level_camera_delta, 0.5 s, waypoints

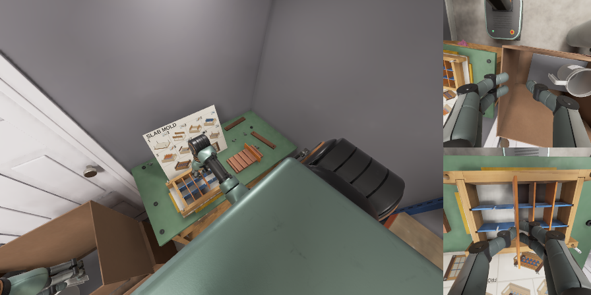R -104 704 352, -7 100 -5, -80 -9 -60, 0, tips 0 -7 145, 12 8 147, -12 8 147. L -419 546 -49, 11 99 8, -76 13 -64, 28, tips 0 23 145, 12 -22 146, -12 -22 146. Base. Camera 1687, 0 80 60, 100 0 0

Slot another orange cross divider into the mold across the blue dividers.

R501510500500500501500t500515492i500489495m500488495 L501500501500500500499t500500500i500500500m500500500 B500500500
